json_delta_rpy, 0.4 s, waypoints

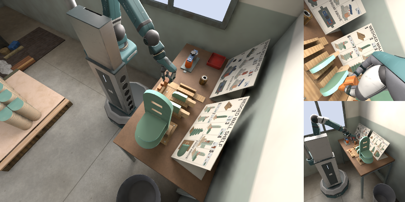R -69 -470 230, -30 -6 -95, 11 -99 2, 7, tips 15 32 124, 16 64 125, 6 44 63. Base. Camera -534 -697 900, 40 29 -87, 56 -83 -2

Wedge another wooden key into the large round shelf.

{"arm": {"position": {"x": 1.5, "y": -54.2, "z": 32.4}, "rotation": {"roll": 0.3, "pitch": -1.0, "yaw": 0.5}, "grip": 0.00, "thumb": {"thumb_x": 1.6, "thumb_y": 12.8, "thumb_z": -4.1}, "index": {"index_x": 1.7, "index_y": -12.6, "index_z": -3.8}, "middle": {"middle_x": 0.0, "middle_y": 0.0, "middle_z": -0.1}}, "base": {"forward": 0.2, "left": 0.0, "turn_left": 0.0}}
